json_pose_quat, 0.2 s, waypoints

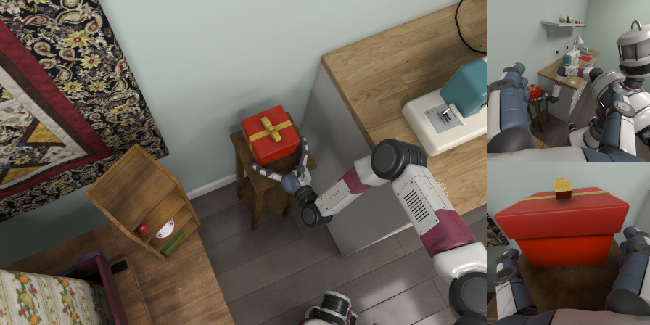R 541 -539 42, 74 -65 -17, -66 -75 -1, 126, tips 0 -89 136, 23 86 139, 0 86 139, -23 86 139. L 430 103 707, -32 -94 -11, -95 32 3, 126, tips 0 76 145, 23 -74 147, 0 -74 147, -23 -74 147. Camera 464 -55 1278, 13 -31 -94, -92 -38 0
{"right": {"position": [0.541, -0.539, 0.042], "rotation": [0.223, 0.713, -0.272, 0.606], "gripper": 0.126, "thumb": [0.000, -0.089, 0.136], "index": [0.023, 0.086, 0.139], "middle": [0.000, 0.086, 0.139], "ring": [-0.023, 0.086, 0.139]}, "left": {"position": [0.430, 0.103, 0.707], "rotation": [0.546, 0.445, -0.600, 0.380], "gripper": 0.126, "thumb": [0.000, 0.076, 0.145], "index": [0.023, -0.074, 0.147], "middle": [0.000, -0.074, 0.147], "ring": [-0.023, -0.074, 0.147]}}

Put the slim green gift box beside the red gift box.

{"right": {"position": [0.539, -0.538, 0.043], "rotation": [0.222, 0.715, -0.272, 0.604], "thumb": [0.000, -0.089, 0.137], "index": [0.023, 0.087, 0.139], "middle": [0.000, 0.087, 0.138], "ring": [-0.023, 0.087, 0.138]}}
